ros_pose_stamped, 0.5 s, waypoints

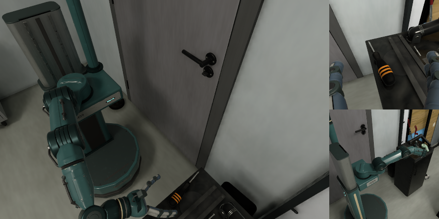R 671 16 893, 27 90 -34, 96 -29 0, 106, tips 0 -63 122, 10 62 123, -10 62 123. Camera 839 -127 1594, -49 41 -77, 64 76 0
pose: {position: {x: 0.6709, y: 0.0157, z: 0.8931}, orientation: {x: -0.657, y: -0.490, z: -0.460, w: 0.343}}
gripper: {position: 0.1059}
thumb: {thumb_x: 0.0000, thumb_y: -0.0635, thumb_z: 0.1223}
index: {index_x: 0.0097, index_y: 0.0624, index_z: 0.1233}
middle: {middle_x: -0.0097, middle_y: 0.0624, middle_z: 0.1233}

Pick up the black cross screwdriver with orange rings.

pose: {position: {x: 0.6712, y: 0.0160, z: 0.8794}, orientation: {x: -0.657, y: -0.489, z: -0.460, w: 0.343}}
index: {index_x: 0.0097, index_y: 0.0623, index_z: 0.1233}
middle: {middle_x: -0.0097, middle_y: 0.0623, middle_z: 0.1233}
